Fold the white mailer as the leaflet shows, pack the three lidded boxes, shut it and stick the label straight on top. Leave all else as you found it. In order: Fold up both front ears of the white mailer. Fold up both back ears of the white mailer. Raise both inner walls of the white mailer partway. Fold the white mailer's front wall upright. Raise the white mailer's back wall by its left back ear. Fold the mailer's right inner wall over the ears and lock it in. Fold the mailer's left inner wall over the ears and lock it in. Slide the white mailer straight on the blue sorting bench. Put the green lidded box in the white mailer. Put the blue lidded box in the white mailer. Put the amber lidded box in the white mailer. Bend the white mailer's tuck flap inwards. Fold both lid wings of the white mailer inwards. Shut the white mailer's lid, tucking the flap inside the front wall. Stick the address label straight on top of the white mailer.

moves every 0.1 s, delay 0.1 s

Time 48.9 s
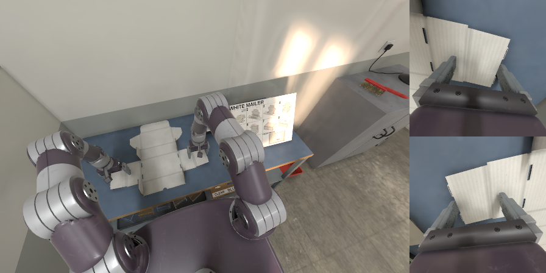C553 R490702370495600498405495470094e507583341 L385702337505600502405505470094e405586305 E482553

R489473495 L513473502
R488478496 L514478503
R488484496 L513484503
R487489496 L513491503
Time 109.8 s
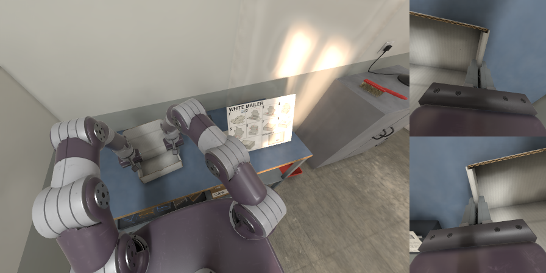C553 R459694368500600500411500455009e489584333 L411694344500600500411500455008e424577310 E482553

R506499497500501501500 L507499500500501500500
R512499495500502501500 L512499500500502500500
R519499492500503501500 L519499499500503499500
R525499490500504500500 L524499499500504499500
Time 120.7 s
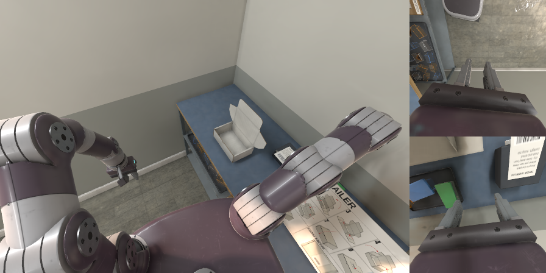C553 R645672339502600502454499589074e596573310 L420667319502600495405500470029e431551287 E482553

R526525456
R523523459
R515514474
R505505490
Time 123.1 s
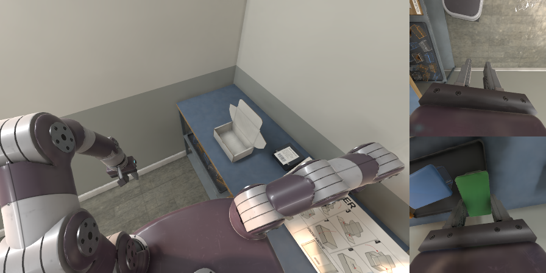C553 R662697320511599506456500590055e608592300 L420667319502600495405500470029e431551287 E482553

hold
hold
R497477502
R494456505
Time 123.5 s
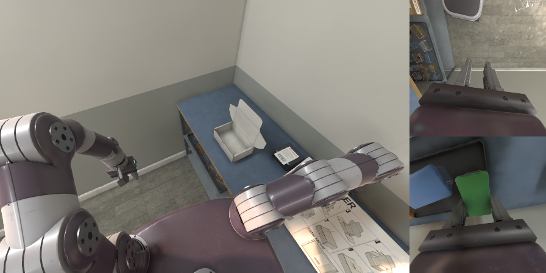C553 R662696319511599505456500590055e608592300 L420667319502600495405500470029e431551287 E482553

R486450513
R478455521
R475459527
R475461529
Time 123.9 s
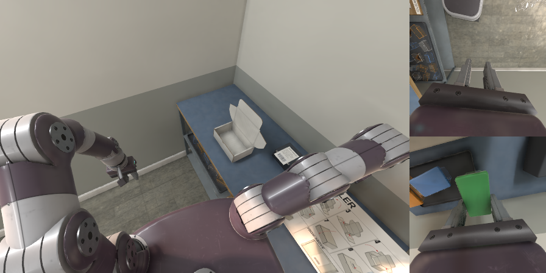C553 R656676327512599505456500590055e601576302 L420667319502600495405500470029e431551287 E482553

R474461529
R474461528
R473460528
R472461528
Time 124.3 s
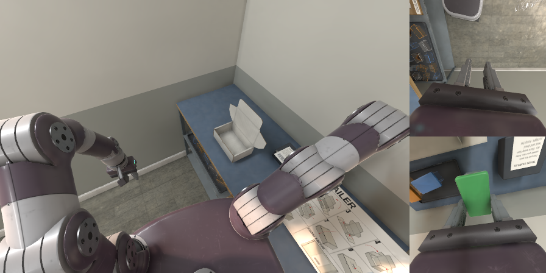C553 R644660339512599505456501590055e591564307 L420667319502600495405500470029e431551287 E482553

R471463527500499501500
R468465526
R460473521
R453483514
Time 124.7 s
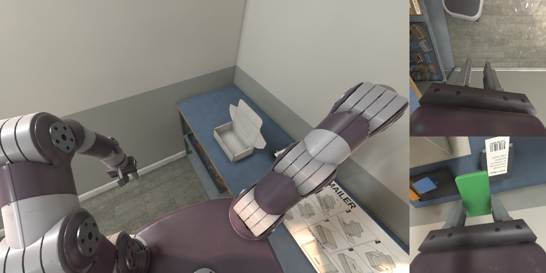C553 R631646351512599505456501590055e579554310 L420667319502600495405500470029e431551287 E482553

R449489510
R447491508
R446492508
R446493507
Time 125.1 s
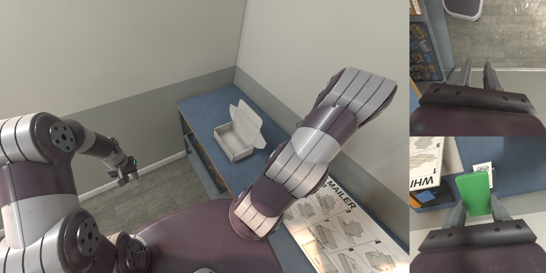C553 R610642355512599505456501590055e566546309 L420667319502600495405500470029e431551287 E482553

R445494507501499501500
R446493508
R446493507
R446493507
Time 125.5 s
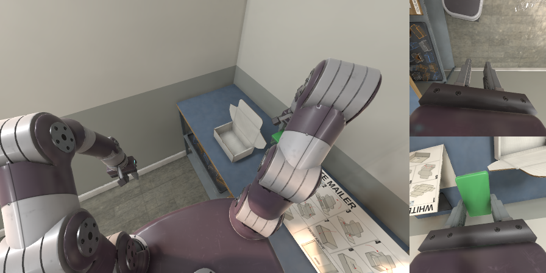C553 R587639359512599506455500589055e554541307 L420667319502600495405500470029e432551287 E482553

R446493507
R446494508
R446495509
R449498512
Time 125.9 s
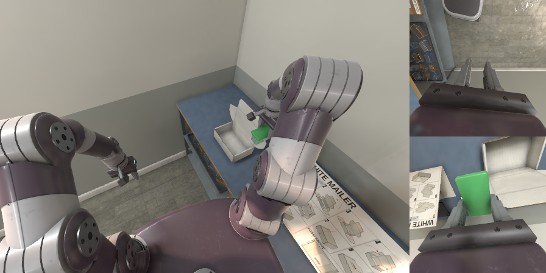C553 R564637362512599506455501589055e544538305 L420667319502600495405500470029e432551287 E482553

R460509521500499502500
R472522531
R481530538
R487532540
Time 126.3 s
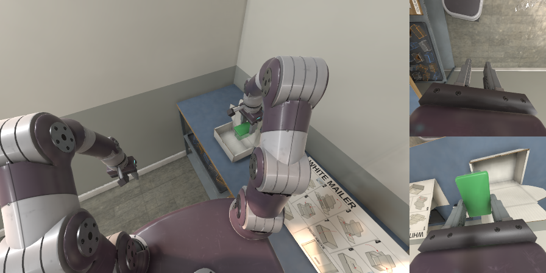C553 R549643373511599504454501589055e539542314 L420667319502600495405500470029e432551287 E482553

R489533539
R489532538
R489532538
R489533540
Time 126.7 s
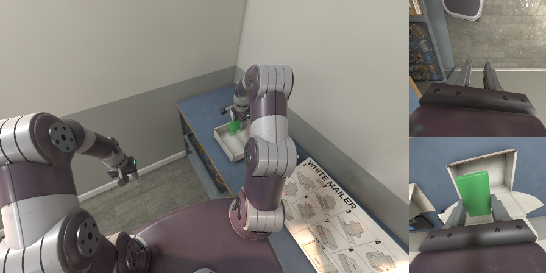C553 R544658390511599504454501589055e537555331 L420667319502600495405500470029e432551286 E482553

R489533540502499500500
R490531537
R493519523
hold
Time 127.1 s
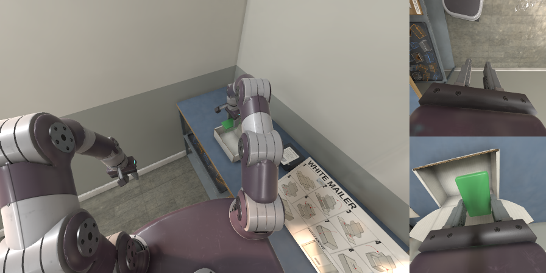C553 R539672406511599504454501589055e535573345 L420667319502600495405500470029e432551286 E482553

hold
R500498498
R500503499
R500522500
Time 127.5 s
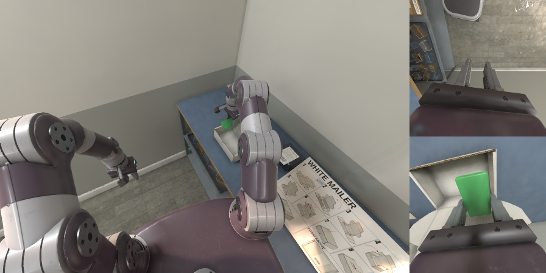C553 R539673407511599506454500589055e535575347 L420667319502600495405500470029e432551286 E482553

R501541499
R501545499
R500539498
R500527498
